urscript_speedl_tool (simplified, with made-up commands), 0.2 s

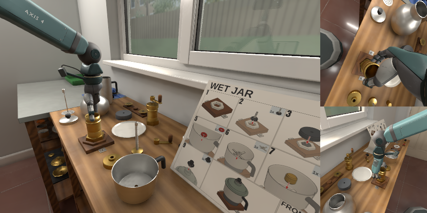R -242 265 527, 21 80 -57, -28 60 75, 61, tips 15 9 124, 25 84 125, 6 86 125. Base. Camera 1152, 1 36 93, 100 -2 0

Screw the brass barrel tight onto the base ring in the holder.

speedl(in_tool([-0.005, 0.002, 0.000, -0.01, 1.33, 1.77]), a=5)
rq_move(134)
set_thumb([0.000, 0.000, 0.000])
set_index([0.000, 0.000, 0.000])
set_middle([0.000, 0.000, 0.000])
set_base([0.000, 0.000, 0.00])
